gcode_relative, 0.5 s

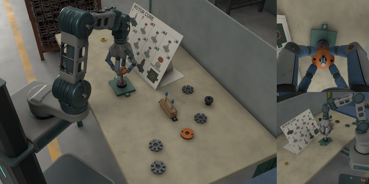R 427 -132 118, 0 2 -100, -37 93 2, 50, tips 0 -34 156, 34 0 156, 0 35 157, -35 0 157. Base. Camera -470 -881 1024, 60 43 -67, 58 -81 0

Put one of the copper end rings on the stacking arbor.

G91 G1 X-0.3 Y0.0 Z-42.2 A0.0 B0.0 C0.0 S35.3
